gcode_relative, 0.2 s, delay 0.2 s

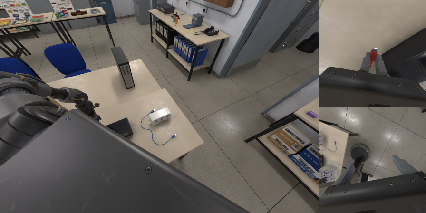R 357 -445 677, 0 0 -100, 0 -100 0, 110. L 213 635 73, -11 0 -99, 4 -100 0, 16. Base. Head 29 54. Camera 114 35 828, 51 28 -81, 48 -88 0

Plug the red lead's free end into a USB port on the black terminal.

T2 G91 G1 X-22.8 Y-24.1 Z16.2 A-0.2 B4.2 C2.6 S7.8
